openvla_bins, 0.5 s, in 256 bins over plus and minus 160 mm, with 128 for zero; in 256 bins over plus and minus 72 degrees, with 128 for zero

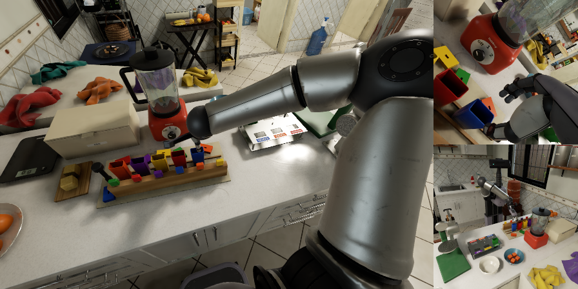R -64 -7 565, 0 63 77, -22 -75 62, 44, tips 13 11 104, 20 68 106, 5 68 105, -8 33 55. Base. Head -16 50. Camera 563, 0 -64 -77

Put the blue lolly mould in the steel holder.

127 137 139 128 128 128 141 128 128 128 128 128 128 128 128 128 128 128 128 128 128 128 128 128
